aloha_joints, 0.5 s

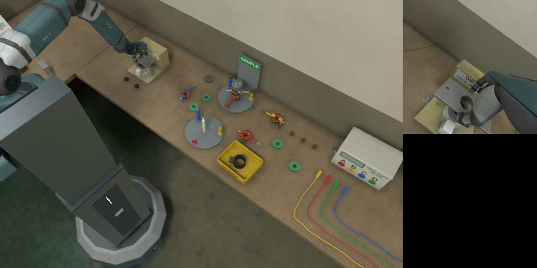R joints 74 78 82 -18 15, 251 -587 106, 15 1 -99, 8 -100 0, 32, tips 15 15 124, 15 80 125, 7 45 64. Torso joints 937. Base. Camera -831 28 1279, 39 -35 -85, -73 -68 -5
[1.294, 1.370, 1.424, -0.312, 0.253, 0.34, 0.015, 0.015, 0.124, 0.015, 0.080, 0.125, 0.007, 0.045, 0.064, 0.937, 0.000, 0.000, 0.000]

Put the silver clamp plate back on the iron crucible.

[1.294, 1.385, 1.412, -0.316, 0.253, 0.18, 0.017, 0.039, 0.119, 0.018, 0.056, 0.120, 0.007, 0.045, 0.063, 0.937, 0.000, 0.000, 0.000]
